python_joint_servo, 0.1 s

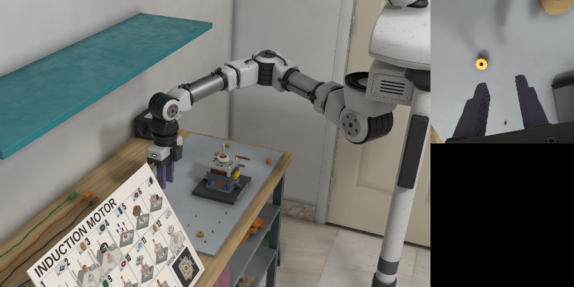R joints 33 96 -95 100 96 -83 70, 737 148 903, -1 1 -100, -8 -100 -1, 31. Torso joints 644. Base. Camera 102 1380 1733, 33 -83 -46, -93 -38 2
arm.servo_j([0.579, 1.682, -1.662, 1.737, 1.677, -1.457, 1.229])
arm.gripper.move(0.031)
torso.move(0.644)
base.move(0.000, 0.000, 0.000)

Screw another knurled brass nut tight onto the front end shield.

arm.servo_j([0.516, 1.636, -1.685, 1.675, 1.631, -1.439, 1.033])
